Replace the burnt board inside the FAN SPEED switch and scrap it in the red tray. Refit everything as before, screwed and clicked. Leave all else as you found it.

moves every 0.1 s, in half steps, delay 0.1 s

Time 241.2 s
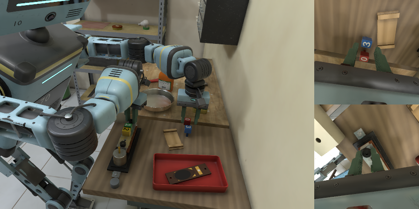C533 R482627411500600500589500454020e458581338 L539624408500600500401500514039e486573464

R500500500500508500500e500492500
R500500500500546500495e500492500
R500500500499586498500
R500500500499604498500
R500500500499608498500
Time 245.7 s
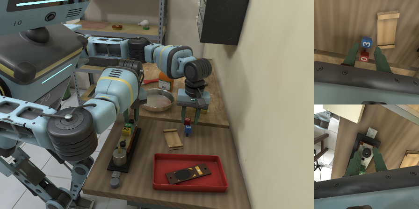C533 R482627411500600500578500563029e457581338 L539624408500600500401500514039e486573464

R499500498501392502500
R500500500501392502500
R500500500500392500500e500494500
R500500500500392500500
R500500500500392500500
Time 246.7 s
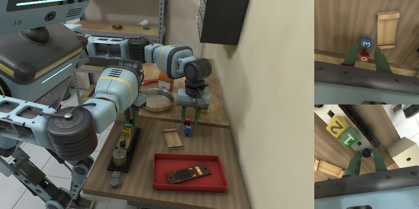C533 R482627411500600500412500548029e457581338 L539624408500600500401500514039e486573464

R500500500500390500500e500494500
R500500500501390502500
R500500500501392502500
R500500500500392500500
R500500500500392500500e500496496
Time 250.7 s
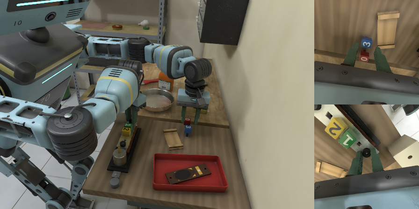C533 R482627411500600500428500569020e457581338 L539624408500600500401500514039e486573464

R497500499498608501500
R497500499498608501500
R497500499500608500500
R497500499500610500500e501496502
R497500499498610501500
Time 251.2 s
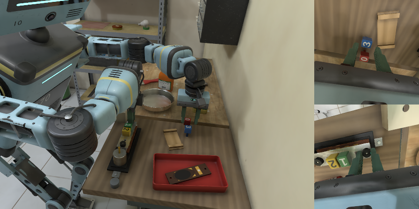C533 R482627411500600500522500598020e457582338 L539624408500600500401500514039e486573464

R498500501498608501500
R498500501500608500500
R498500501500608500500e500498500
R498500501500600500500
R498500501500562500500
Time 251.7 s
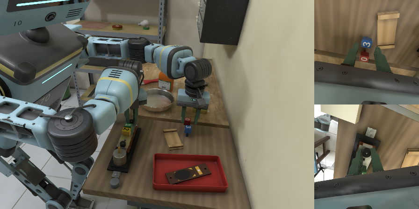C533 R482627411500600500595500531020e457581338 L539624408500600500401500514039e486573464

R498500501500522500500
hold
hold
R498500501500500500510
R498500501500498500509
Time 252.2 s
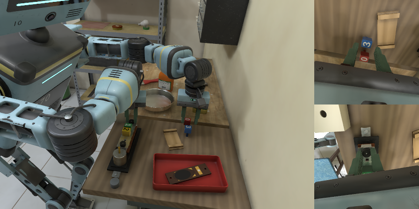C533 R482627411500600500600500503020e457581338 L539624408500600500401500514039e486573464

R498500501500498500500
hold
R502500499500492500500
R502500499500454500500
R500500500500414500500
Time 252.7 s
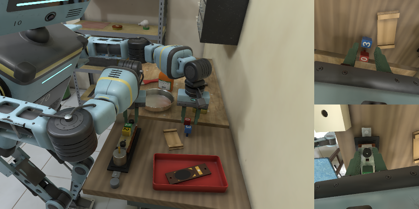C533 R482627411500600500599500511029e457581338 L539624408500600500401500514039e486573464

R500500500500396500500e501494502
R500500500500392500500
R500500500500392500500
R500500500501392502500
R500500500501392502500e500496500
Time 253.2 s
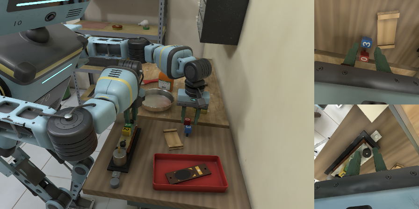C533 R482627411500600500546500589029e457581338 L539624408500600500401500514039e486573464

R500500500500392500500
R500500500500392500500
R500500500500392500500
R500500500500392500500e501496502
R500500500501390502500
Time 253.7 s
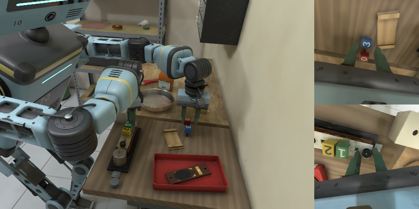C533 R482627411500600500448500585029e457581338 L539624408500600500401500514039e486573464

R500500500501390502500
R500500500500392500500
R500500500500392500500e500494500
R500500500500392500500
R502500499500392500500
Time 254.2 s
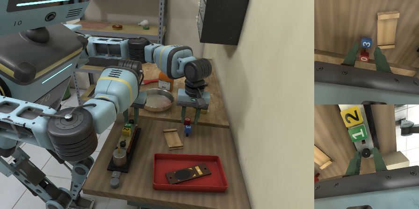C533 R482627411500600500400500499029e457580338 L539624408500600500401500514039e486573464

R500500500500392500500
R500500500501392502500e500496500
R500500500501392502500
R500500500500392500500
R500500500502392499500
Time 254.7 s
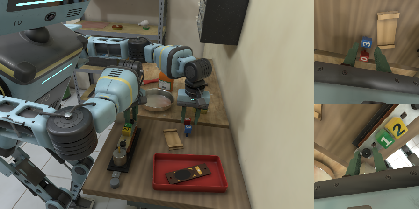C533 R482627411500600500449500414029e457581338 L539624408500600500401500514039e486573464

R500500500502392499500e500496500
R500500500500392500500
R500498500500392500500
R500500500501392502500
R500500500501392502500
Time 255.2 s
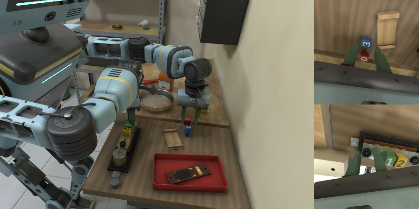C533 R482627411500600500538500408029e457581338 L539624408500600500401500514039e486573464

R500500500500398500500e501494502
R500500500500436500500
R500500500500478500500
hold
R500500500500500500484
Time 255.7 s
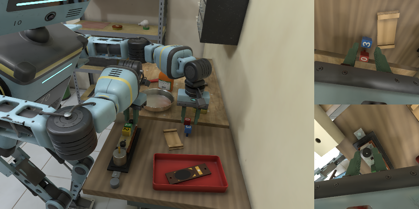C533 R482627411500600500589500454029e457580338 L539624408500600500401500514039e486573464

hold
hold
hold
R500500500500508500500
R500500500500544500500
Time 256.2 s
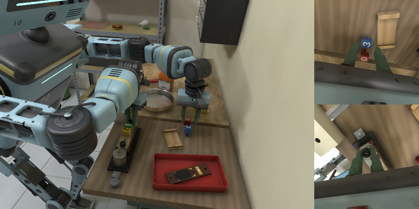C533 R482627411500600500588500453020e457580338 L539624408500600500401500514039e486573464

R500500500500584500500
R500500500500600500500e500498500
R500500500499602498500
R500500500499604498500
R500500500500604500500
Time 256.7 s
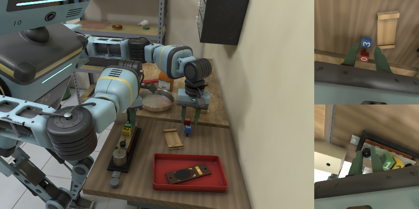C533 R482627411500600500527500404020e457581338 L539624408500600500401500514039e486573464

R500500500500604500500e501496502
R500500500500604500500
R500500500498604501500
R500500500497604499500
R499500498497604499500e501496502
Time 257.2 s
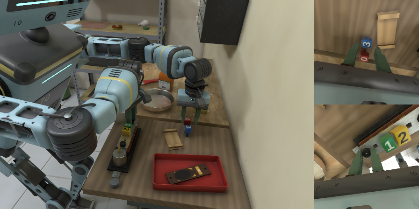C533 R482627411500600500434500425020e457581338 L539624408500600500401500514039e486573464

R499500498500604500500
R499500498500604500500
R499500498500604500500e500498500
R499500498500604500500
R499500498500604500500
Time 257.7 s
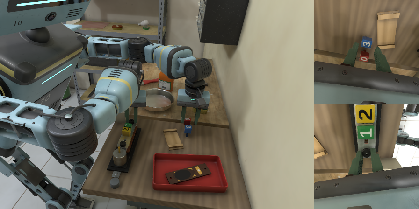C533 R482627411500600500400500503020e457581338 L539624408500600500401500514039e486573464

R499500498498604501500
R499500498498602501500e501496502
R497500499500602500500
R497500499499604498500
R497500499498604501500
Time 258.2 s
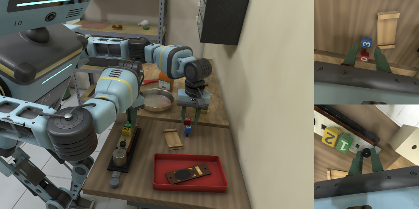C533 R482627411500600500447500585020e457581338 L539624408500600500401500514039e486573464

R497500499498604501500e501496502
R497500499498604501500
R497500499500598500500
R497500499500574500500
R498500501498548501500
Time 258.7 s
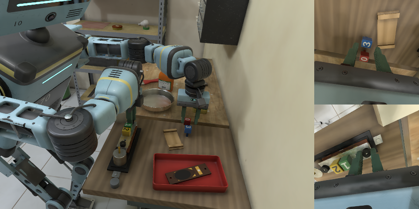C533 R482627411500600500546500589020e457582338 L539624408500600500401500514039e486573464

R498500501498536501500
R498500501500532500500e500494500
R498500501500524500500
R499500498500516500500
R499500498500514500500
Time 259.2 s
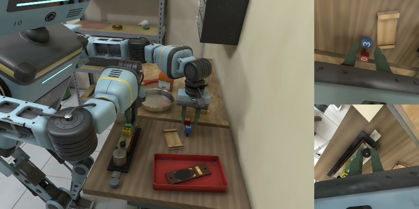C533 R482627411500600500570500571020e457581338 L539624408500600500401500514039e486573464

R499500498500512500500
R499500498500512500500
R499500498498512501500
R499500498498512501500
R499500498500512500500
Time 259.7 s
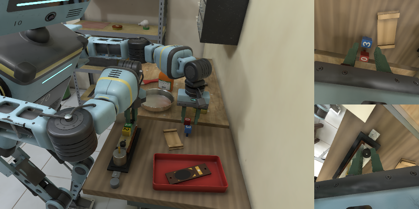C533 R482627411500600500577500564020e457581338 L539624408500600500401500514039e486573464

R501500497500512500500
R501500497500512500500
R499500498498512501500
R499500498498512501500
R499500498500512500500
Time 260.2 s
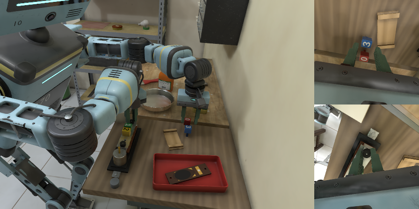C533 R482627411500600500584500554019e457581338 L539624408500600500401500514039e486573464

R500500500500496500500
hold
hold
hold
hold
R500500500500500500510
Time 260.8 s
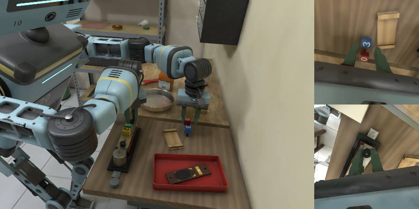C533 R482627411500600500584500554019e457582338 L539624408500600500401500514039e486573464

R500500500500500500509
hold
hold
R500494500 L500504500
R500478500 L500512500
R501458497500494500500 L500524500
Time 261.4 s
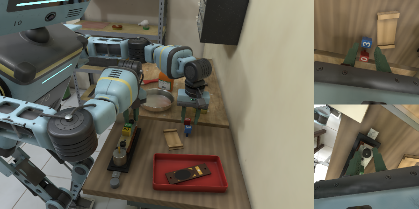C533 R482626411500600500584500554028e458581339 L539625408500600500401500514039e486574464

R499444489500480500500 L500536500500502500500
R496444473500468500516 L500542500
R492466446500466500500e480470450 L500536500
R489488423500466500500e469468431 L500522500
R486500407501464502500e458486418 L500512500
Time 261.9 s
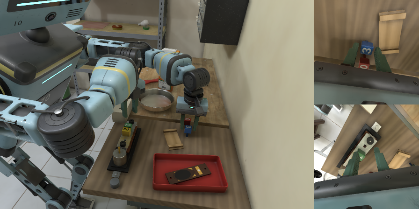C533 R481615405501600500571500570043e456574333 L539633408500600500401500515039e487578464

R484504399501464502500 L500504500500500500484
R483510397500466500500 L500504500
R483510397498466501500
R485508396498464501500
R486508398501464502500
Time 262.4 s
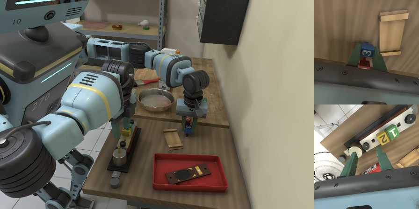C533 R477616375500600500541500591044e438576306 L539635408500600500401500515026e486578464

R486508398501464502500
R486506398500464500500
R485506401498466501500e429502450
R487506413498466501500e439500461
R491504435500464500500e454502474
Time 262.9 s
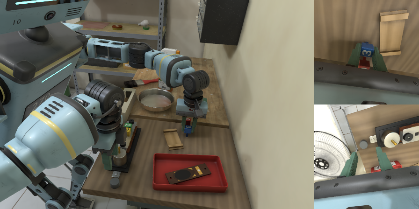C533 R473618347500600500509500600044e419578291 L539635408500600500401500514026e487579464

R496502460500456500500e470504484
R498502483500436500500e488500494
R500502496500418500500
R500500500500412500500
R501500502500412500500
